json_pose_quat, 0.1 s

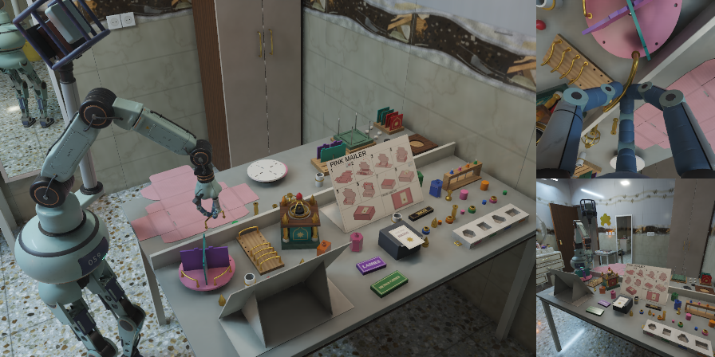R 486 219 215, 6 -1 -100, -91 41 -6, 3, tips 0 -12 146, 7 5 144, -6 5 145. Base. Camera 1266 -909 1271, -36 75 -56, 91 41 -4
{"arm": {"position": [0.486, 0.219, 0.215], "rotation": [0.020, -0.541, 0.841, -0.021], "gripper": 0.003, "thumb": [0.000, -0.012, 0.146], "index": [0.007, 0.005, 0.144], "middle": [-0.006, 0.005, 0.145]}, "base": [0.000, 0.000, 0.000]}

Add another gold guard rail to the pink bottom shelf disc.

{"arm": {"position": [0.444, 0.186, 0.209], "rotation": [0.019, -0.574, 0.818, -0.025], "gripper": 0.000, "thumb": [0.000, -0.005, 0.142], "index": [0.001, 0.000, 0.140], "middle": [0.002, -0.001, 0.140]}}
